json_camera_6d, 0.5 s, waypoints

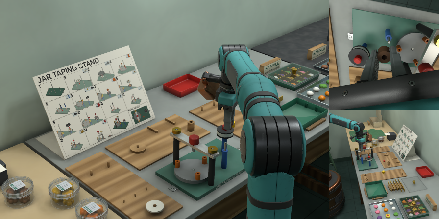R 204 44 1656, 0 87 48, -41 44 -80, 21. Base. Camera 997, 0 -88 -48
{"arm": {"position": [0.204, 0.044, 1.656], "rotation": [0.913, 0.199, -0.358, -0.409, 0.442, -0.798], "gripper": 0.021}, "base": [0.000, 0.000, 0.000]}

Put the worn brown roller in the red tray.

{"arm": {"position": [0.205, 0.045, 1.656], "rotation": [0.912, 0.199, -0.358, -0.409, 0.440, -0.799], "gripper": 0.001}, "base": [-0.004, -0.089, 0.000]}
